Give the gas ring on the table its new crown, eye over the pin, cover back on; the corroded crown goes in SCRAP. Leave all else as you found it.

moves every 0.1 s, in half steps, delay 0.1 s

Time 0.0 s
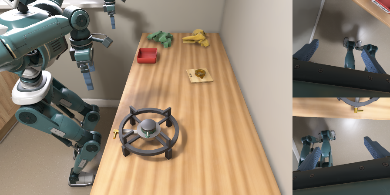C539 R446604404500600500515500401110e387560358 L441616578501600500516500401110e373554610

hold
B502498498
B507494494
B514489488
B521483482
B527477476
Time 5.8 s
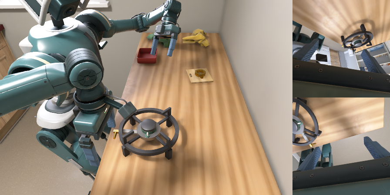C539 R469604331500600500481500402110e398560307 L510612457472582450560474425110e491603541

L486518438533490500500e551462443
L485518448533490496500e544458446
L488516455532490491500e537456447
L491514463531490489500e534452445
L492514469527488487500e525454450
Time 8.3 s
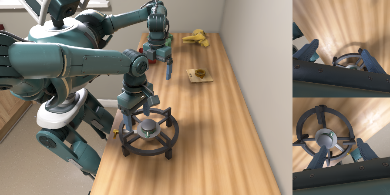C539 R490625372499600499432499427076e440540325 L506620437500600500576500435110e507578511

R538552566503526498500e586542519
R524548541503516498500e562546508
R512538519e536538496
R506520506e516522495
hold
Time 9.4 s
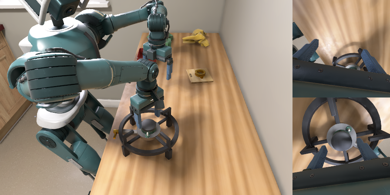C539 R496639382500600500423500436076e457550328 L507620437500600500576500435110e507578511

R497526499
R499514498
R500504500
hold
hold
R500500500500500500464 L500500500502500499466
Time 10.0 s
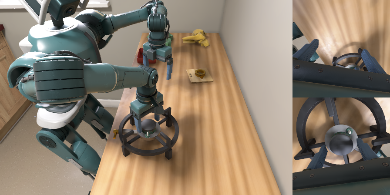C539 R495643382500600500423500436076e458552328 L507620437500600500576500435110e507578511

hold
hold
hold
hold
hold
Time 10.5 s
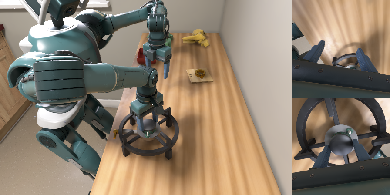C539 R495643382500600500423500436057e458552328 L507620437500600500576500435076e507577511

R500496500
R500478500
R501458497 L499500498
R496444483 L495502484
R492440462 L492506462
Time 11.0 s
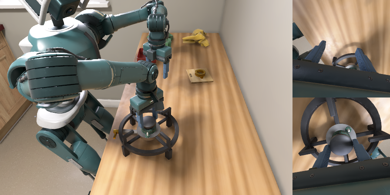C539 R495635381500600500423500436057e454549327 L506620436500600500576500435076e507577510

R487458432e437510450 L488510437
R484482408 L484514420
R481496396 L480516410
R480498394 L479514409
R481498393 L480514406
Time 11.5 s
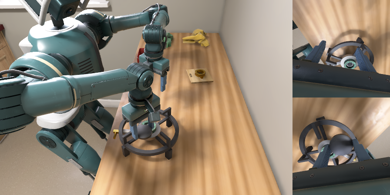C539 R490630356500600501423500436057e433556311 L502624414500600501576500435076e510578488

R481500393 L480516406
R482500395e431556466 L480516406
R483498404 L481516408
R487498425 L482524416e475508421
R492498450 L486532430498502501500e476508437
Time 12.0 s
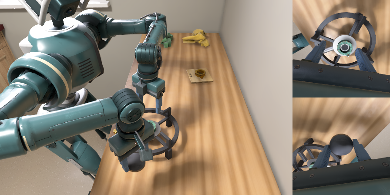C539 R485630330499600501423500436057e416569303 L496629388500600501576501435076e505580462

R498498475 L492534458e485514462
R500500493499500498500 L496530483
R500498500499500498500 L500518496499500498500
L500506500
hold
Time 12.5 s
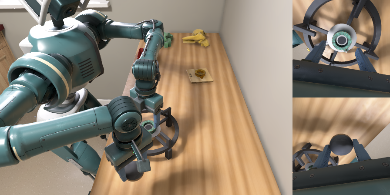C539 R485630327500600500423500436057e414571303 L495635382500600501576500435076e503582457

hold
hold
hold
L504512502
L505526504
L504534502
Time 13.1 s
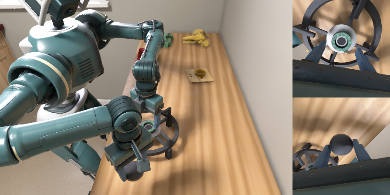C539 R485630327500600500423500436057e414571303 L496638383500600500576500435076e503584457

L501538502
L501532502
L500522500
L500512500
hold
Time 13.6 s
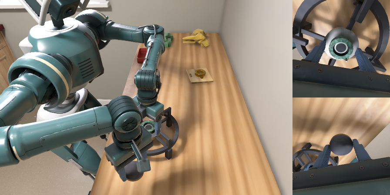C539 R485630327500600500423500436057e414571303 L496645383500600500576500435076e503588458

hold
hold
L500500500498500501464
hold
hold
hold
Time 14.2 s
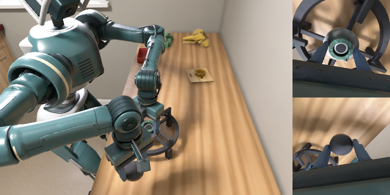C539 R485630327500600500423500436057e414571303 L496645383500600500576500435057e503588458

hold
hold
L500490500
L500472500
L500452504
L501436509500498500500
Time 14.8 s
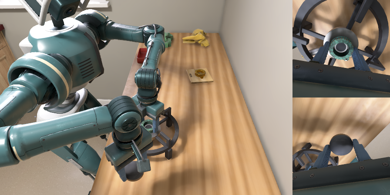C539 R485630327500600500423500436057e414571303 L496641383500600500576500435057e504585458

L501440528e508464523
L500458555e518474550
L500476581e524484575
L499490598500498500500
L499496605
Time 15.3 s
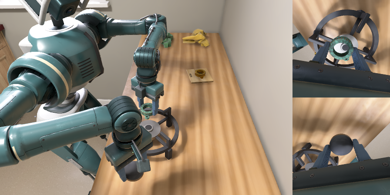C539 R485630327500600500423500436057e414571303 L496630397500600499576499436057e508580475

L500500607
L500502607
L499504605503498501500
L499504605
L500506607e480502610
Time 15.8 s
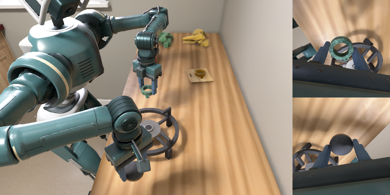C539 R485630327500600500423500436057e414571303 L496630427501600500577499437057e509581504

L498508608
L497508606501498502500
L499510605
L502510606500498500500
L502510606
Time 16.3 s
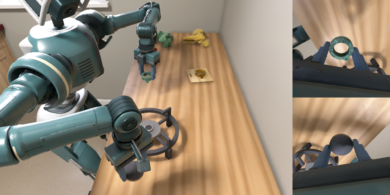C539 R485630327500600500423500436057e414571303 L496633456500600500578500438057e497584535

L499510605
L498510604
L501508604503498501500
L501508604
L501508604502498499500
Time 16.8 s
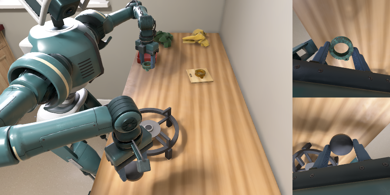C539 R485630327500600500423500436057e414571303 L496636486500600500579500439057e470588559

L501508604
L499508605
L499510605
L501510604500498500500
L501508604e417504508
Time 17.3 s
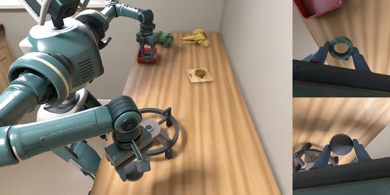C539 R485630327500600500423500436057e414571303 L495639515500600499579500439057e439588568

L501508604e430506502
L501512602502498499500e442502499
L501518597e456498498
L500524574e470500498
R500500500 L500530540e487500499
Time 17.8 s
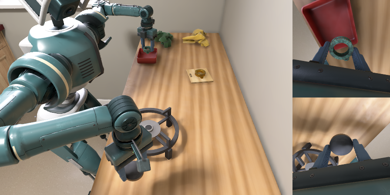C539 R485630327500600500423500436057e414571303 L495643543500600499581500441057e423589568

L500524514e497500499
L500510504
hold
hold
hold
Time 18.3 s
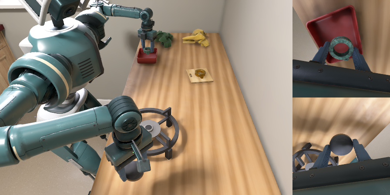C539 R485630327500600500423500436057e414571303 L495647547500600500580500441057e423589568

L497516502
L493536507
L495546508
L499548503
L499540498
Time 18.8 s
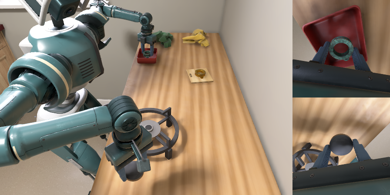C539 R485630327500600500423500436057e414571303 L494657548500600500580500441057e423588568

L499526498
L500512500
hold
hold
L500502500500500500513
hold
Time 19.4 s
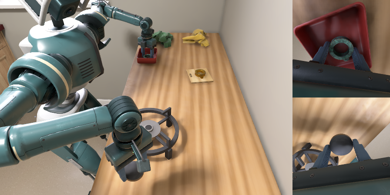C539 R485630327500600500423500436057e414571303 L494660548500600500580500441057e424588568

hold
hold
L500490500
L500472500
L500456500e493508500
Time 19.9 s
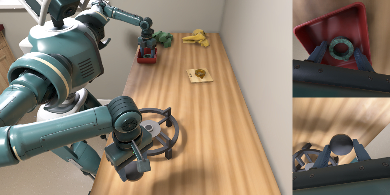C539 R485630327500600500423500436057e414571303 L494659548500600500580500440070e423588568

L502446499
L512448490
L533458474
L553472456501498502500
L570488443
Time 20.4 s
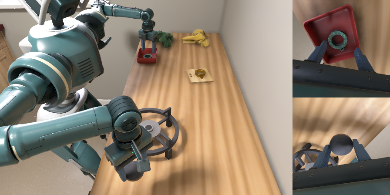C539 R485630327500600500423500436057e414571303 L499646544500600500581500441070e431589568

L579496435
L580500432
L579500435499498498500
L579498435
L581498434
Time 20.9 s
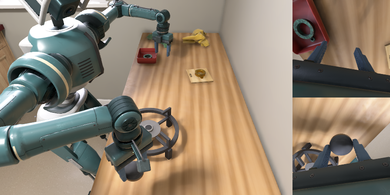C539 R485630327500600500423500436057e414571303 L521645526500600500581500442070e460589564

Re500500500 L581498434500500500500e595496456
L579498435
L579498435499498498500
L581500434
L581500434
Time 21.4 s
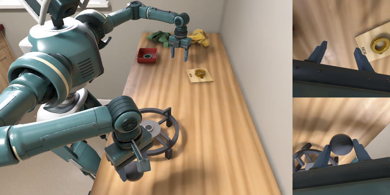C539 R485630327500600500423500436057e414571303 L544644507499600500582500443070e485589548

L578500436
L574502438
L560508449500498500500e548498434
L538518471
L520518487501500497500
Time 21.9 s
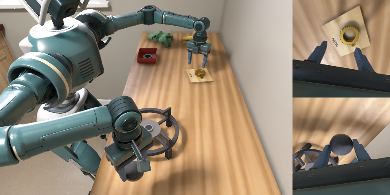C539 R485630327500600500423500436057e414571303 L563645491499600500583501444070e500590530

hold
hold
hold
hold
hold
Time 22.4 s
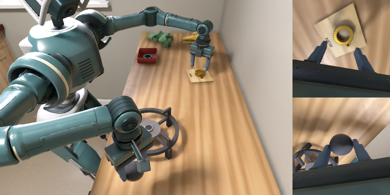C539 R485630327500600500423500436057e414571303 L564647490500600500582500443070e500590529

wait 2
L506512510500496500506
L512526519500492500500
L515538519500490500500
L513540516500492500500
L507536507500496500500
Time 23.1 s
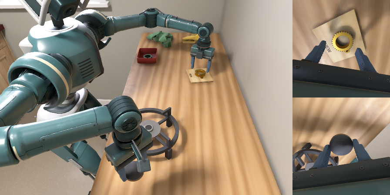C539 R485630327500600500423500436057e414571303 L567653494500600500586500448076e501594528

L501526502
L500514500
L500504500
hold
hold
hold
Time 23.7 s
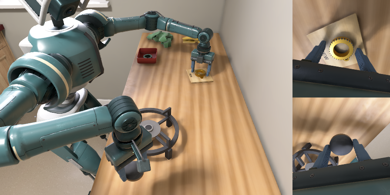C539 R485630327500600500423500436057e414571303 L568658494500600500586500449076e501595528

L500500500500500500464
hold
hold
hold
hold
hold
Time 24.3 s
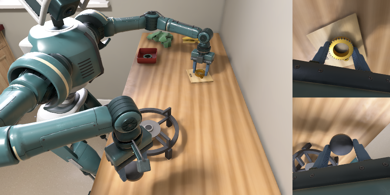C539 R485630327500600500423500436057e414571303 L568658494500600500586500449057e501595528

L500496500
L500478500
L498456497
L488440481500502500500
L475438461500504500500e499468506
L460450438500504500500
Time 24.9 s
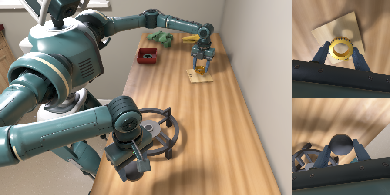C539 R485630327500600500423500436057e414571303 L566648491500600500586500448057e501590529

L447468422
L442478414498504501500
L444480413
L444480413500504500500e515490471
L444480413500504500500e516484466
